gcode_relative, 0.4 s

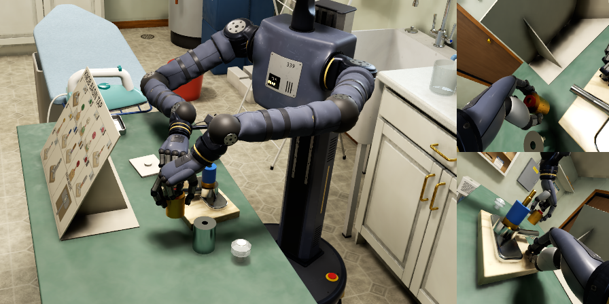R 604 46 35, 41 32 -86, 67 53 52, 0, tips 16 48 122, 25 53 126, 7 52 126, -10 42 58, -22 42 53. L 730 173 103, 0 0 -100, -78 62 0, 39, tips 15 -19 124, 23 -73 125, 7 -73 125, -10 -40 60, -21 -40 54. Camera 1540 1027 919, -66 -57 -50, -68 73 6

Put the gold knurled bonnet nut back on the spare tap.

T2 G91 G1 X-79.7 Y-25.9 Z63.2 A-0.3 B0.0 C-18.9 S24.5
T2 M100 (ring) 0.1 -1.2 -2.8
T2 M100 (little) -0.8 -1.5 -3.1
